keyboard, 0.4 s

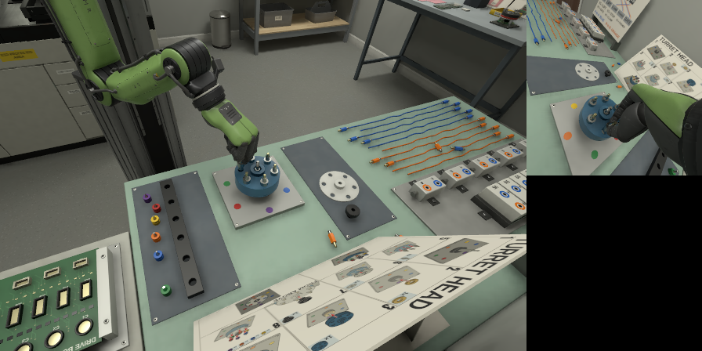R -30 407 420, 0 100 0, 85 0 -52, 0, tips 15 37 124, 16 56 125, 6 45 63, -10 43 56. Base. Camera 1365, 4 74 67, 100 -5 0

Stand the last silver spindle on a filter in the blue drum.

> d1 f14
